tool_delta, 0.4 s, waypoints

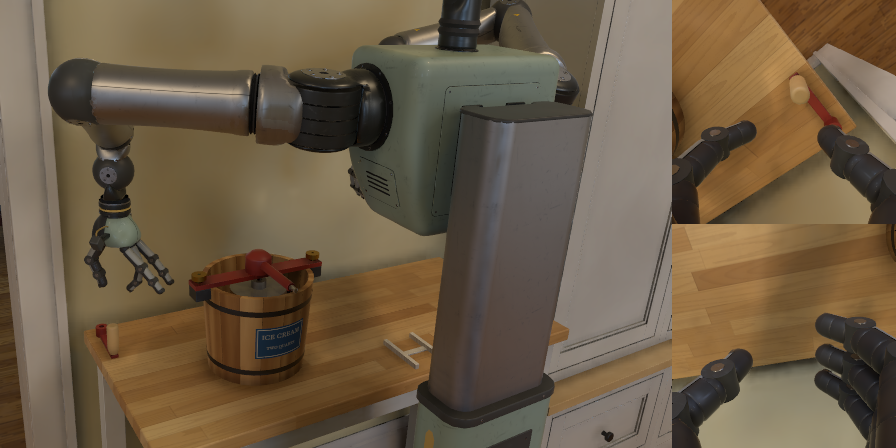R 123 478 1537, -1 100 1, -89 -1 -45, 44, tips 0 -32 145, 23 30 147, 0 30 146, -23 29 147. L -401 626 1285, -1 100 -1, -98 0 21, 43, tips 0 33 145, 23 -102 129, 0 -27 146, -23 -101 130. Base. Camera 806, 2 35 94, 100 -6 0

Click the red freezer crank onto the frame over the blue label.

R501501499500500500501t500500500i500500500m500500500r500500500 L499508550500499436503t500500500i500500499m500496501r500499499 B500500500
